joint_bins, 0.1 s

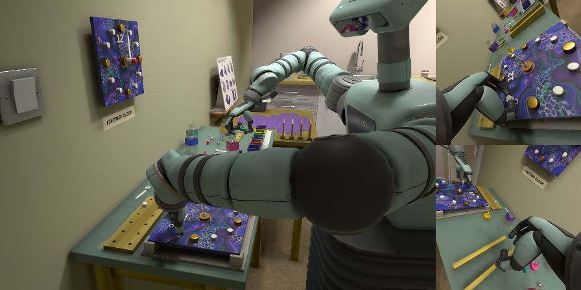R joints 110 103 -94 140 -110 49 -137, 417 -208 138, -7 25 -97, 96 29 0, 16, tips 13 19 90, 14 60 91, 5 36 62. L joints 95 70 -92 99 130 -45 -23, 542 170 39, 0 0 -100, -37 93 0, 3, tips 15 -28 90, 15 -49 92, 5 -38 53. Torso joints 187. Base. Camera 399 702 430, 9 -94 -34, -100 -10 -1

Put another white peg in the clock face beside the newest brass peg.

128 128 128 128 128 128 128 51 128 128 128 128 128 128 128 128 128 127 127 128 128 127 129 128 0 128 128 128 128 128 128 128 128 128 128 128 128 128
